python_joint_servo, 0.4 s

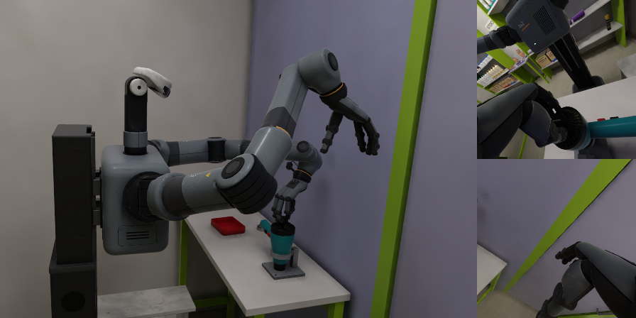R joints 90 85 -42 106 92 -98 44, 540 -276 524, 0 0 -100, 100 0 0, 96, tips 17 -13 122, 29 106 123, 6 107 125, -18 107 121. L joints 82 41 -63 71 124 -106 -99, 561 90 207, 0 0 -100, 89 46 0, 29, tips 17 -24 124, 26 -71 125, 6 -69 124, -13 -40 67. Torso joints 615. Base. Camera -50 -1192 717, 31 92 -22, 95 -31 6
right.servo_j([1.575, 1.487, -0.735, 1.845, 1.603, -1.704, 0.760])
right.gripper.move(0.096)
right.move_thumb(0.017, -0.013, 0.122)
right.move_index(0.029, 0.106, 0.123)
right.move_middle(0.006, 0.107, 0.125)
right.move_ring(-0.018, 0.107, 0.121)
left.servo_j([1.428, 0.714, -1.106, 1.241, 2.160, -1.845, -1.729])
left.gripper.move(0.029)
left.move_thumb(0.017, -0.024, 0.124)
left.move_index(0.026, -0.071, 0.125)
left.move_middle(0.006, -0.069, 0.124)
left.move_ring(-0.013, -0.040, 0.067)
torso.move(0.615)
base.move(0.000, 0.000, 0.000)

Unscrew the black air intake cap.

left.servo_j([1.427, 0.715, -1.106, 1.243, 2.158, -1.844, -1.729])
left.gripper.move(0.009)
left.move_thumb(0.019, -0.047, 0.117)
left.move_index(0.024, -0.058, 0.122)
left.move_middle(0.006, -0.057, 0.121)
left.move_ring(-0.013, -0.040, 0.064)
